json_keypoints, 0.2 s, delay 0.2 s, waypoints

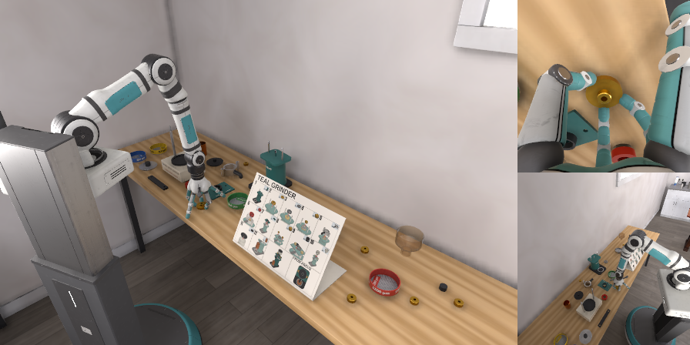R 455 -170 14, 0 0 -100, 36 93 0, 47, tips 0 -30 146, 106 -35 135, 19 26 146, -18 26 146, -106 -35 135. Base. Camera -688 -979 983, 79 35 -51, 39 -92 -4
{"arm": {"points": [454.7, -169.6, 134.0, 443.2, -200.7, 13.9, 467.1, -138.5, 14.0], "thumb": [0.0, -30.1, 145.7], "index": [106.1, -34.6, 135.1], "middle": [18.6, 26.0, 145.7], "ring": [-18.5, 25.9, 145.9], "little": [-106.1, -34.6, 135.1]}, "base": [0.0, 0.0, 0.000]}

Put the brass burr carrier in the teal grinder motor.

{"arm": {"points": [472.4, -178.2, 186.6, 462.9, -201.8, 66.5, 481.4, -153.3, 66.7], "thumb": [0.0, -15.6, 139.1], "index": [100.1, -32.6, 140.1], "middle": [11.4, 15.6, 141.0], "ring": [-10.9, 14.6, 141.1], "little": [-100.1, -32.6, 140.1]}}
